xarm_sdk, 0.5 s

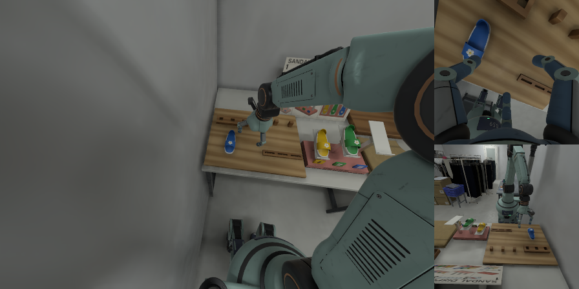R 440 108 942, 19 3 -98, -4 -100 -4, 98, tips 0 -57 147, 50 29 147, -49 28 146. Base. Camera 42 219 1465, 52 7 -85, 13 -99 0
arm.set_servo_cartesian([439.9, 108.5, 942.0, -177.6, -11.1, -2.5])
arm.set_gripper_position(586)
arm.move_thumb(0.0, -57.3, 146.5)
arm.move_index(49.6, 28.6, 146.8)
arm.move_middle(-48.8, 28.1, 146.3)
base.move(0.0, 0.0, 0.0)

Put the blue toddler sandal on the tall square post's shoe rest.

arm.set_servo_cartesian([441.7, 189.9, 892.2, -179.8, 0.1, -2.8])
arm.set_gripper_position(589)
arm.move_thumb(0.0, -57.6, 146.8)
arm.move_index(49.9, 28.4, 146.4)
arm.move_middle(-49.2, 28.3, 146.1)
